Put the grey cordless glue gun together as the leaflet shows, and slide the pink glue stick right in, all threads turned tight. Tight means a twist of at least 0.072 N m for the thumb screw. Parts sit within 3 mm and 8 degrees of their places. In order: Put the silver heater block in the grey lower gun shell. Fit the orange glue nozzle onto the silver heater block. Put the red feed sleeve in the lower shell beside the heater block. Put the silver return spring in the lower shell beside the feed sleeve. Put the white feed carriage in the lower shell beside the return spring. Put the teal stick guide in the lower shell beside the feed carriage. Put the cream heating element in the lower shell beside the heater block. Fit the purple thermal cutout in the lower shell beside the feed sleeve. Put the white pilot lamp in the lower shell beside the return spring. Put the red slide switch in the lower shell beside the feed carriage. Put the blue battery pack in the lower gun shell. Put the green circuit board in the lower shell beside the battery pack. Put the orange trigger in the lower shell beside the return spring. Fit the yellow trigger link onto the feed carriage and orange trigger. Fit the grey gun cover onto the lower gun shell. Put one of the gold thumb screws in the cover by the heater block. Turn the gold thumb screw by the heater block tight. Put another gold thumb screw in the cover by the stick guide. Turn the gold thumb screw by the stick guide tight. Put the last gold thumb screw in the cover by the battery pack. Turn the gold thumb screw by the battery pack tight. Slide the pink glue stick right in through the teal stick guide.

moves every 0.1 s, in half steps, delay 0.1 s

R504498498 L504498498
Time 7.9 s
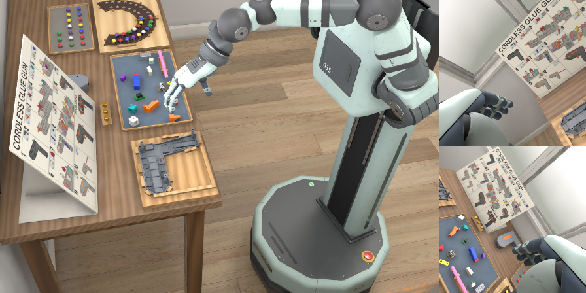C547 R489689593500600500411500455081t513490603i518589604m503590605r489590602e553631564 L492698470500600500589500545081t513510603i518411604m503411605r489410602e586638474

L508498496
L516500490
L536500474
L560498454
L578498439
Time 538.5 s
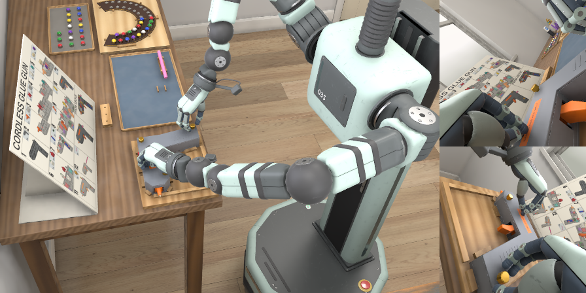C547 R494758510501600501430501428021t513523604i520556605m506557605r492534556e519649563 L467759474458586530569552450000t510459602i518461604m503457606r489458602e554697411

R500500498500394502500
R498500498500386502500
R500500500500382500500
R500500500500382500500
R502500498502382500500
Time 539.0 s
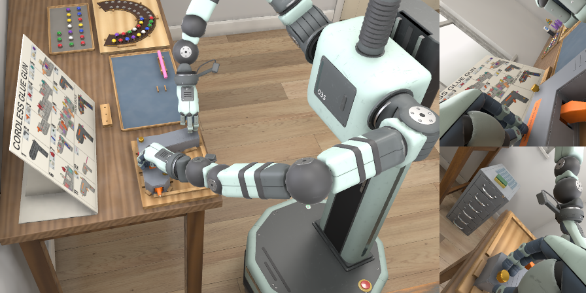C547 R493758510500600500521500402021t513523604i520556605m506557605r492534556e515657571 L467759474458586530569552450000t510459602i518461604m503457606r489458602e554697411

R502500498502382500500
R504500498500382500500
R504502498500386498500i500499500m500499500
R502500498500402498500t500504500i500496500m500495500
R502500498500426500500i500495500m500495500
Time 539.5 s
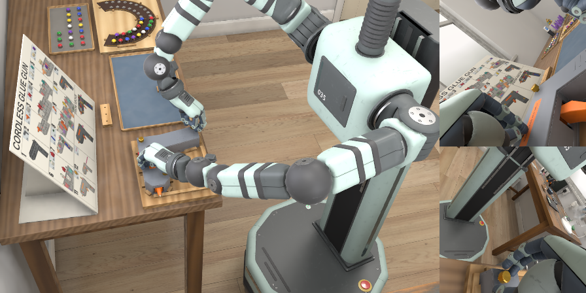C547 R493758510499600500595500468020t513523604i520556605m506556605r492534556e509658545 L467759474458586530569552450000t510459602i518461604m503457606r489458602e554697411

R502500500500458500500t500504500i500495500m500494500
Rt500504500i500495500m500494500
R498500502500516500500i500495500m500494500
R498500502500544500500t499504500i500499500
R498500502500576502500t500502499i499498499m499498498e489502594
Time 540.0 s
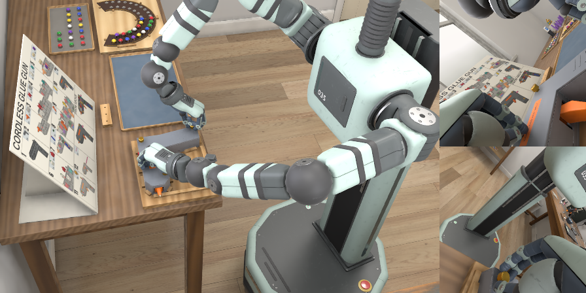C547 R493757509500600500599500486009t513528604i520550606m506549606r492534556e510659535 L467759474458585530569552450000t510459602i518461604m503457606r489458602e554697411

R498500502500600500500t501506498i499496498m499496497r500500498
R500500502500614500500t502510496i499494497m499494496
R500500502500618500500i499494498r500500497
R500498502500618500500
R500498502500618500500m500495498r500500498
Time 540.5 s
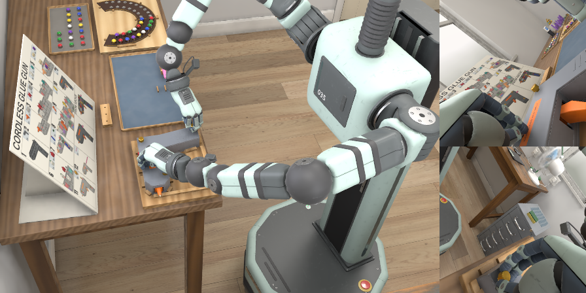C547 R493758510499600501548501412006t512530604i520550605m505548605r492534553e511658562 L467759474458585530569552450000t510459602i518461604m503457606r489458602e554697411

R500498500500616500500t502508498i498493498r500500498
R500498500500618500500r500500498
R500498500498612500500
R500500500500606500500r500500498
R500500500500596500500
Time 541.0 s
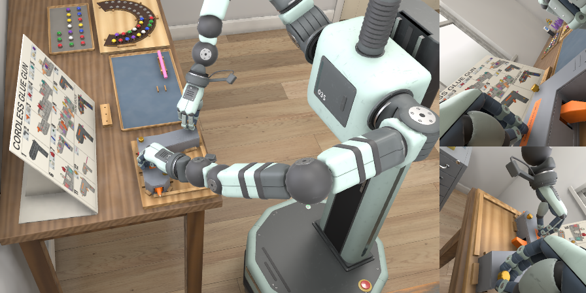C547 R494758510501600500449501414006t513530604i520550606m505547605r492534550e518655574 L467759474458586530569552450000t510459602i518461604m503457606r489458602e554697411

R500498498500584502500
R500498498500576502500t501508497r500501498
R500500498498574500500
R500500498498574500500m500497499
R500500498498576500500
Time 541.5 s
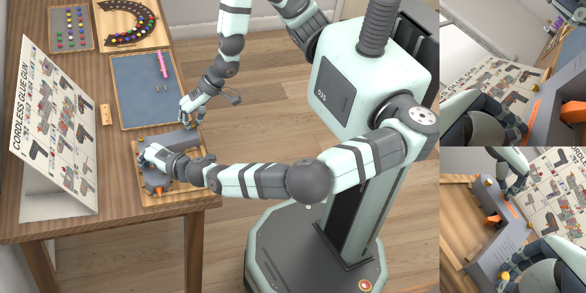C547 R494758510501600501405501470006t513529604i520549605m505546604r492535547e522645543 L467759474458585530569552450000t510459602i518461604m503457606r489458602e554697411

R500500498500582498500t501509497r500501499e545504380
R500500498500598498500
R500500500498610500500
R500500500498616502500
R498502498500618500500
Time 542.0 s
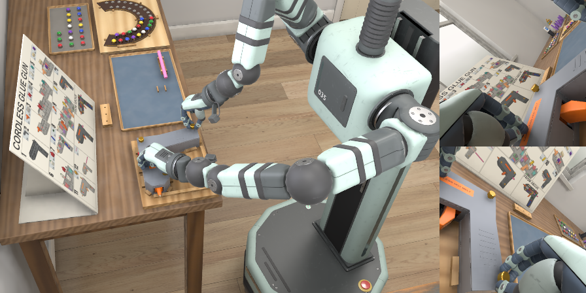C547 R493757510501600500414501551006t512529604i520549605m505547605r492536547e533646513 L467759474458585530569552450000t510459602i518461604m503457606r489458602e554697411

R498500498500618498500
R498500500498618498500
R498502500498618500500
R498502500498618498500
R498502500498618498500
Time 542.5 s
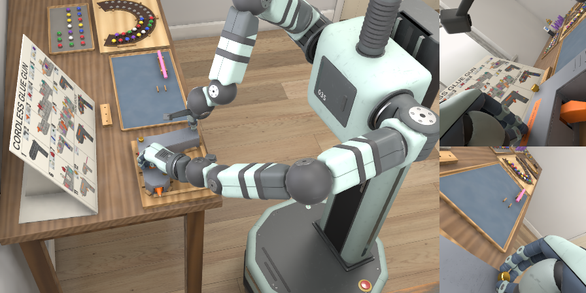C547 R493758510499600500501500600006t512529604i520549605m505547605r492536546e526655509 L467759474458585530569552450000t510459602i518461604m503457606r489458602e554697411

R496502500498610498500
R498502500498590498500
R498502500500564500500
R498500502500534500500
hold
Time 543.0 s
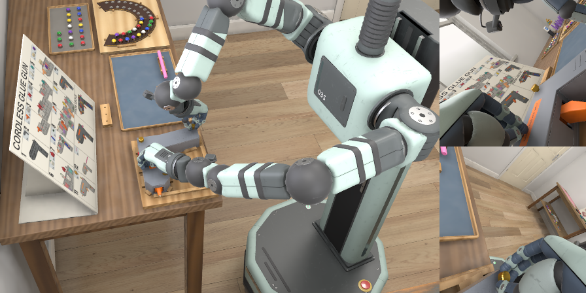C547 R493758509499600500572500570006t512529604i520549605m505547605r492536546e512663519 L467759474458585530569552450000t510459602i518461604m503457606r489458602e554697411

hold
Rt502506498i499496498m500498499
Rt500501500i500499500m500499500
Rt500499500i500501500m500501500
hold
Rt500499500i500501500m500501500
Rt500499500i500501500m500501500
Rt500496500i500504500m500504500
Rt501495500i500506500m500509500r500499503
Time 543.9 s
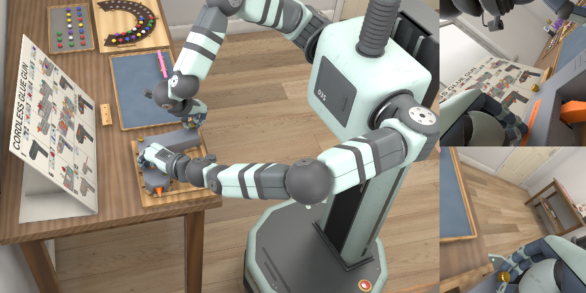C547 R493758509500600499573501569010t512527604i520552606m505549605r492536546e511663521 L467759474458585530569552450000t510459602i518461604m503457606r489458602e554697411

Ri500504500m500509500r500498505
Rm500505500r500498507
R500502500500492500500m500501500
R500500500500470500500m500499500r500500504
R502500500500444500500
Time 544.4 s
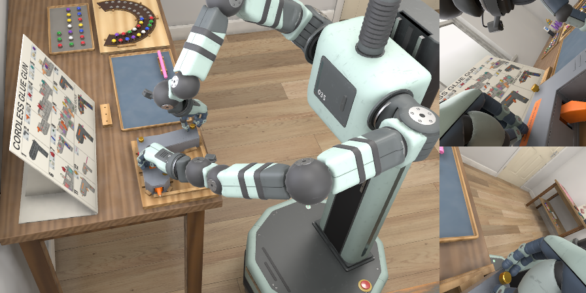C547 R493758510499600499570501572021t512523604i520556606m505558605r492533554e512663520 L467759474458585530569552450000t510459602i518461604m503457606r489458602e554697411

R502500500500414500500t500500501
R502500500500394500500
R502498500500384500500
R500498502500382500500
R500500502500384500500
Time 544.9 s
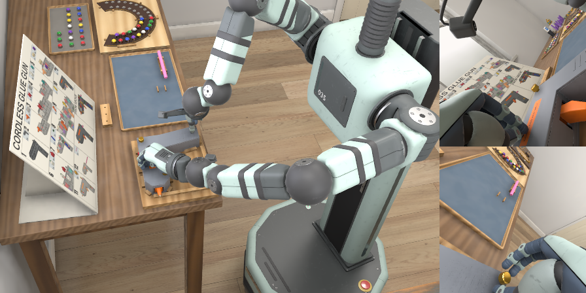C547 R493758510500600499491501600021t512523605i520556606m505557605r492534555e524656510 L467759474458585530569552450000t510459602i518461604m503457606r489458602e554697411

R500500500500384500500
R500500500500384500500
R498500502498384500500
R498500502498386500500e486476556
R498500500498388502500
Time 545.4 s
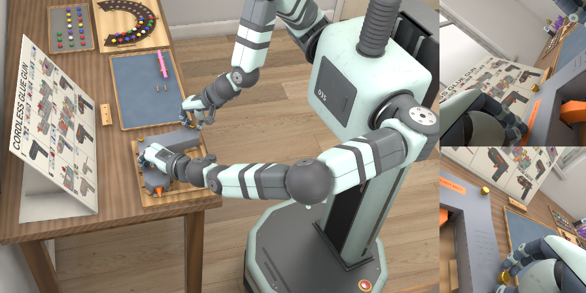C547 R494758510502600500409501542021t512523605i520556606m505557605r492534555e534646511 L467759474457585530569552450000t510459602i518461604m503457606r489458602e554697411

R498500500498402502500
R496498502500416502500
R496498502500424502500 L504524500
R498500502500426502500
R498500502500426500500 L504522500
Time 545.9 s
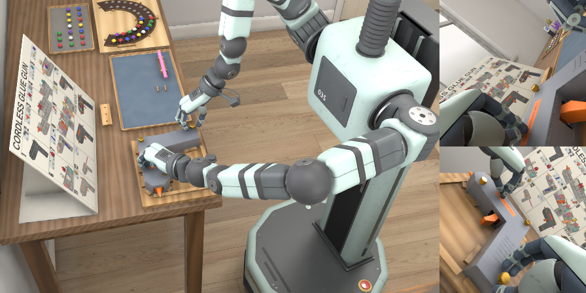C547 R494758510501600500407501464021t512523605i520556606m505557605r492534555e523644539 L467759474457585530569552450000t510459602i518461604m503457606r489458602e554697411

R498500502502424500500e481544644
R498500500502414500500
R498500500500404502500
R500500500500394502500
R500500500500388502500
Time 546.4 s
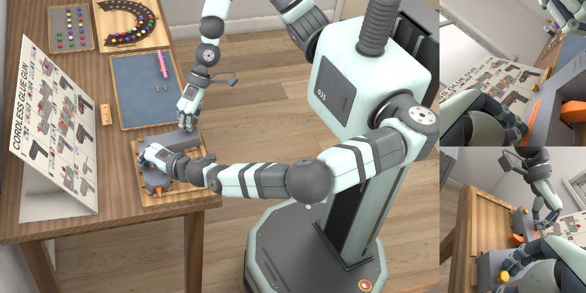C547 R493758510501600500458501409021t512523605i520556606m505557605r492534555e518654572 L467759474458585530569552450000t510459602i518461604m503457606r489458602e554697411

R500500498500384500500
R500500498500382500500
R502500498502382500500
R504500498502382500500
R504500498500382500500
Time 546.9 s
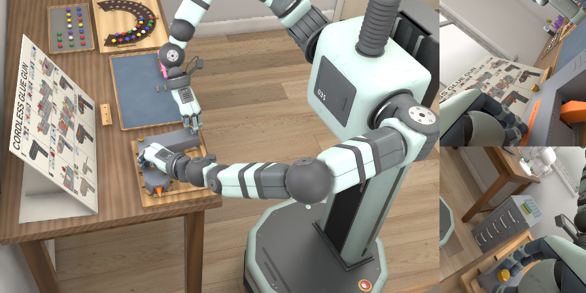C547 R493758510499600500557501418021t512523605i520556606m505557605r492534555e512658564 L467759474458586530569552450000t510459602i518461604m503457606r489458602e554697411

R502500498500382500500t500501500i500499500
R502500498500398500500t500505500i500495500m501496500
R502500498502420500500t500506500i500494500m501495500
R502500500500452500500t500506500i500494500m500495500
R500500502500480500500t500506500i500494500m500495500
